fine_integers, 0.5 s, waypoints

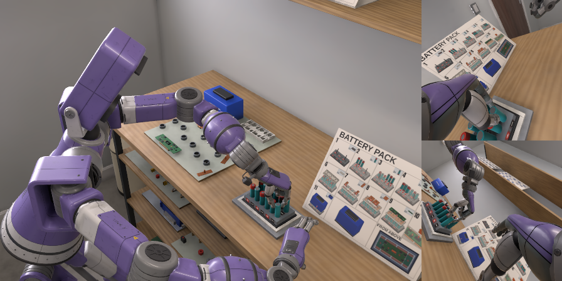R 657 -246 151, 56 48 -67, 21 71 68, 96, tips 15 -12 123, 21 106 124, 4 106 125, -13 107 122. L 635 -17 89, 4 -1 -100, -100 6 -4, 6, tips 15 -31 124, 16 -60 126, 7 -45 65, -11 -42 57. Base. Camera 367 -1087 1105, 4 82 -57, 100 -8 -3
65661,-24602,15132,5612,24412,8870,9600,1502,-1209,12305,2109,10570,12422,398,10638,12530,-1252,10678,12160,63490,-1701,8919,-21330,22750,-480,621,1509,-3101,12414,1551,-5964,12594,668,-4480,6491,-1068,-4234,5718,0,0,0

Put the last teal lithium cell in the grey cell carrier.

65632,-24581,15193,5404,24405,8821,9600,1492,-1201,12307,2112,10562,12425,394,10631,12533,-1255,10666,12164,63490,-1701,8719,-21341,22746,-477,912,1491,-2857,12450,1540,-6171,12625,664,-4483,6485,-1070,-4237,5711,-35,24,4
